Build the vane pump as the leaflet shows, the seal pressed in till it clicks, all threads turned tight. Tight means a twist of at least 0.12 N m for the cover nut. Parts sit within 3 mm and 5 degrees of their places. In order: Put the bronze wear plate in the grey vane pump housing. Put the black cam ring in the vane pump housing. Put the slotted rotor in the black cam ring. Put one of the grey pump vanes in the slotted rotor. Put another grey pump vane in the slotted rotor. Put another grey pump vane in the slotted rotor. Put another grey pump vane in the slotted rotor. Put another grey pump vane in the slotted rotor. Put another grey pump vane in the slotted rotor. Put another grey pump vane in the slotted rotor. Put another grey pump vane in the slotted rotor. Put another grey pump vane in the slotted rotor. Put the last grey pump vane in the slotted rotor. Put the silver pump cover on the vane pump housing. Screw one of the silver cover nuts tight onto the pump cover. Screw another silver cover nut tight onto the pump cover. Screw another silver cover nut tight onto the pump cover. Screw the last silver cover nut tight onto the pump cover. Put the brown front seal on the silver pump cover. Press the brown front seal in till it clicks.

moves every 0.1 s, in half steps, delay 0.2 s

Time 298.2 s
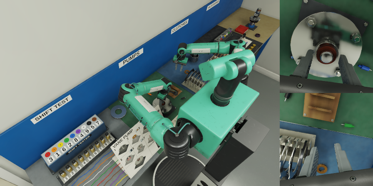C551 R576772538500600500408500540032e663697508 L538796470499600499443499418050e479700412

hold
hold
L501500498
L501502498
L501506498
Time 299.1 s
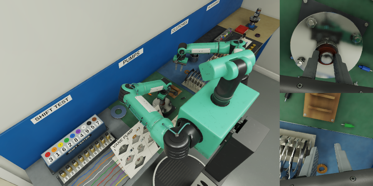C551 R577772538500600500408500540032e663697508 L538797470499600500443499418029e479700412

L500532496
L500536496
hold
L500530496
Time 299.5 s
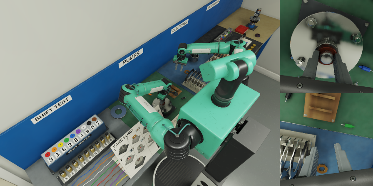C551 R577772537500600500408500540032e663697508 L538797470499600500443500418028e480701412

L500518496500500500500
L500508496
L500498496
L500492496
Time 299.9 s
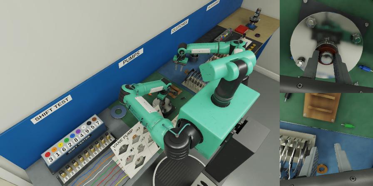C551 R577773538500600500408500540032e663697508 L538797470499600500443500418028e479701412

hold
hold
hold
hold
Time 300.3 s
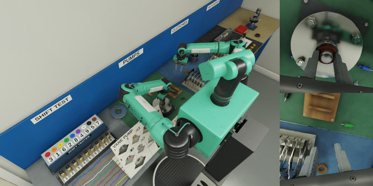C551 R576772538500600500408500540032e663697508 L538796470499600500443500418029e479700412

L501498498500500500521
hold
hold
hold
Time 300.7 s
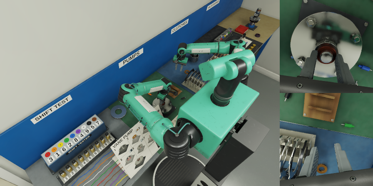C551 R576772538500600500408500540032e663697508 L538796470499600500443499418046e479700412

L499502497
L499506497
L499510497
L500508496
L501504496
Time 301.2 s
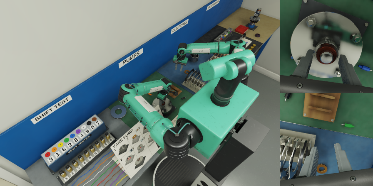C551 R576772538500600500408500540032e663697508 L537797470499600500443499418050e479700412

hold
L499500497
hold
hold
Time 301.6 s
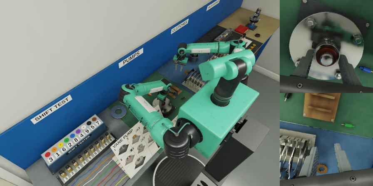C551 R577772538500600500408500540032e663697508 L537798470499600500443499418050e479701412

hold
L501498496500500500460
L501498496500500500460
L501498496500500500461
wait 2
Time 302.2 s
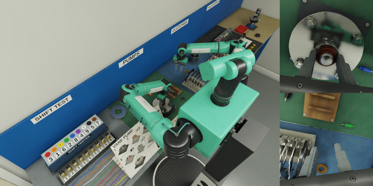C551 R576772538500600500408500540032e663697508 L537798470499600500443499418039e479701412

hold
L501496496
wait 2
L501496496500500500515
hold
L499496497
hold
L498486499
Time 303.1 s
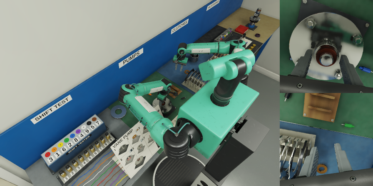C551 R577772538500600500408500540032e663697508 L538798469499600500443499418054e479701412

L499466497
L499442497
L500424496
L500426496
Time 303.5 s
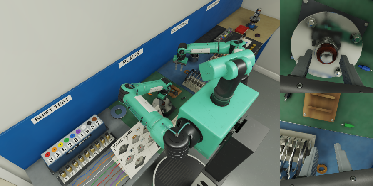C551 R576772538500600500408500540032e663697508 L538795470499600500443499418054e479699412

L500440496
L499462497
hold
hold
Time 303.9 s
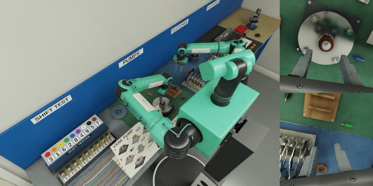C551 R577772538500600500408500540032e663697508 L538781469499600500443499418054e476691411

hold
L501498496
hold
hold
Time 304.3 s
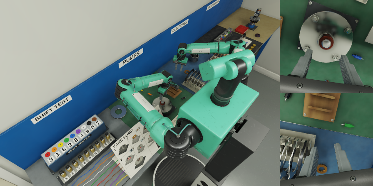C551 R576772538500600500408500540032e663697508 L537779470499600500443499418054e476690411

hold
hold
hold
L501498496
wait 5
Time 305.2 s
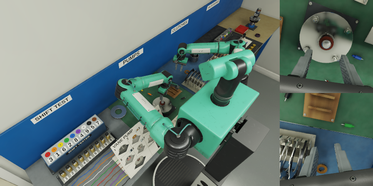C551 R576772538500600500408500540032e663697508 L538779470499600500443499418054e476690411

hold
hold
hold
hold
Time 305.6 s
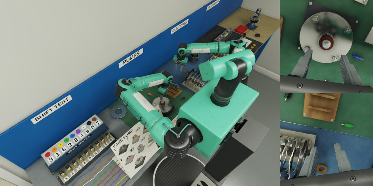C551 R576772538500600500408500540032e663697508 L538779470499600500443499418054e476690411

hold
hold
hold
hold
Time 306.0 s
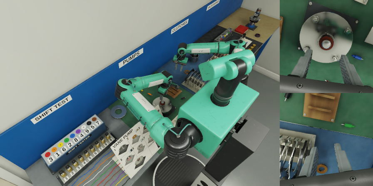C551 R576772538500600500408500540032e663697508 L538779470499600500443499418054e476690411

done
